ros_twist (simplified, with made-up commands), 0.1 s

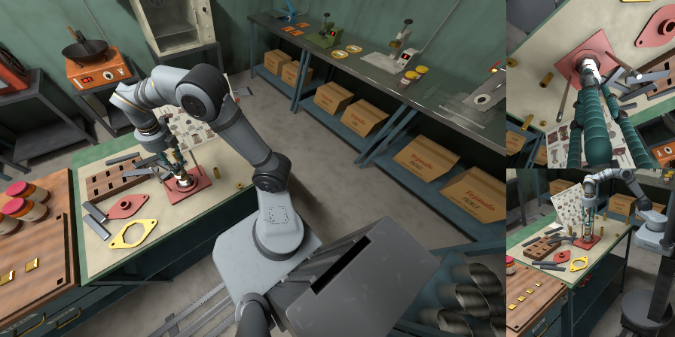R 506 177 177, 0 0 -100, -15 99 1, 46. Base. Camera -1 129 746, 46 -31 -83, -56 -83 0

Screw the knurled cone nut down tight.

twist: {linear: {x: 0.000, y: 0.000, z: 0.000}, angular: {x: 0.00, y: 0.00, z: 0.00}}
gripper: {position: 0.026}
cmd_vel: {linear: {x: 0.000, y: 0.000}, angular: {z: 0.00}}
